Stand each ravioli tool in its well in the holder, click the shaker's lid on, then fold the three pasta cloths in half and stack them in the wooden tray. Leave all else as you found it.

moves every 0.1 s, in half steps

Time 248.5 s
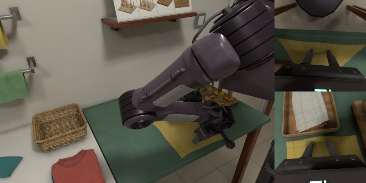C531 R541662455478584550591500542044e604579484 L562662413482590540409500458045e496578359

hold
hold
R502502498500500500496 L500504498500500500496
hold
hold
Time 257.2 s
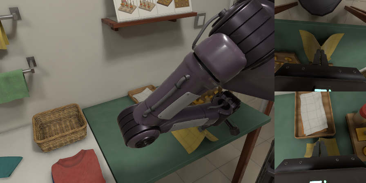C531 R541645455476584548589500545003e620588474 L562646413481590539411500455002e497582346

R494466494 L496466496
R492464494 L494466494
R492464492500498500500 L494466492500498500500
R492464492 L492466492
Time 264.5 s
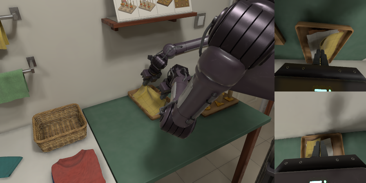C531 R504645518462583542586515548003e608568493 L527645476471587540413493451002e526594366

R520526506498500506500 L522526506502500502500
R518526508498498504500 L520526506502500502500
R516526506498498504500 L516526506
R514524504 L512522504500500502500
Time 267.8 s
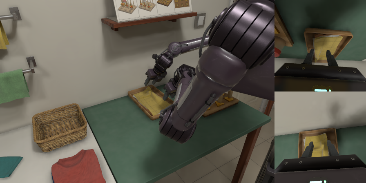C531 R512642513464583543587513548045e614567494 L535642471472586543413496452040e525595362

R508468444506502488500 L504470444500502494500
R508476440506502488500 L506476440500502494500
R508482438506502488500 L506482438500502496500
R508486450506502490500 L506488448
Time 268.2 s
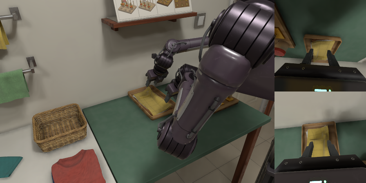C531 R514637500472584547588503547045e609571491 L536637458476587543412499453045e523597349

R506490464504502492500 L504490464500500498500
R502494480 L502494480
hold
hold
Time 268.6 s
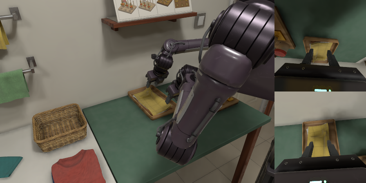C531 R514636497475584548589500546045e607574489 L536636455477587543412500453045e522597345

hold
hold
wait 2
R502500494
hold
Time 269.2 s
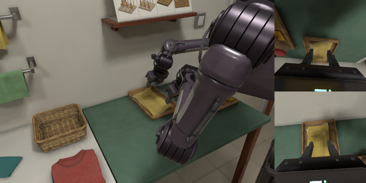C531 R514636497475584548589500546045e607574489 L536636455477587543412500453045e522597345

hold
R500496498
hold
Le498500500
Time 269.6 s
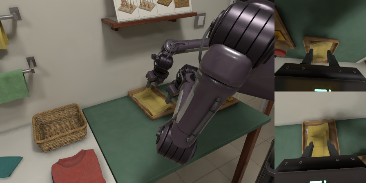C531 R514636497475584548589500546045e607574489 L536636455477587543412500453045e522597345

Le492498502
Le488496504
Le488496504
Le490496506
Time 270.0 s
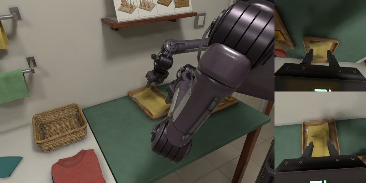C531 R514636497475584548589500546045e607574489 L536636455476587543412499453045e518596346

R500498494500500500540 L502498494500500500540e492496504
R498492480500500500540 L500494480500500498540e494498488
R496486464500500500540 L496488464500502498540e496500470
R494480446502500500540 L492484444500502500540e498500450
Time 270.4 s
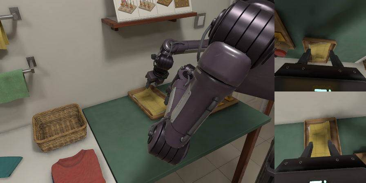C531 R514634492474584548589500547056e605576486 L535634450477587543411500454069e516595343

R492476430502500500540e470558436 L492480432500500500540
R491474424500500500540e475578400 L492478428500500500534
R491476426500500500533e483576384 L492478428
R492478430e491556396 L492478428
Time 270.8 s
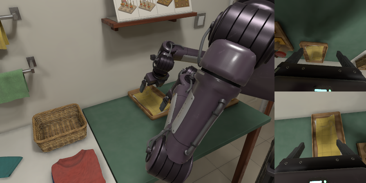C531 R511630477474584547588501547106e601591467 L534630436477587543411500454110e514593329

R494478432502502498500e497536422 L492478428
R494476432e496520448 L492478430
R494476434e494510466 L494480434
R494480446e492506476 L496484446
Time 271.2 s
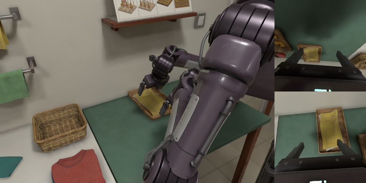C531 R510624461475584548589500546110e600597453 L532625419477587544411500454110e512588313

R496486462e490504482 L498490462
R500494482e492502490 L500494482
R502498496
hold
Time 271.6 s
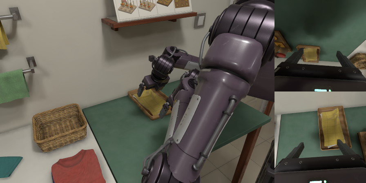C531 R509623457475584548589499546110e599598450 L531624415477587543411500454110e512585308

hold
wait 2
R504500502 L504500500
hold
hold
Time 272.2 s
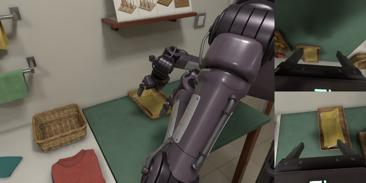C531 R509623458475584548589500546110e599598450 L531624415477587543411500454110e512585308

hold
R502498500
hold
hold
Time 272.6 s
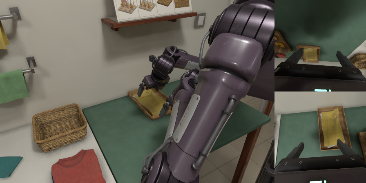C531 R509623458475584548589500546110e599598450 L531624415477587543411500454110e512585308

hold
hold
hold
hold
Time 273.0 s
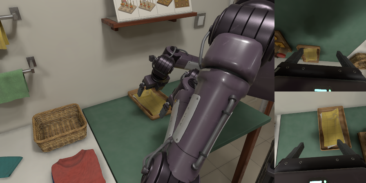C531 R509623458475584548589500546110e599598450 L531624415477587543411500454110e512585308

done
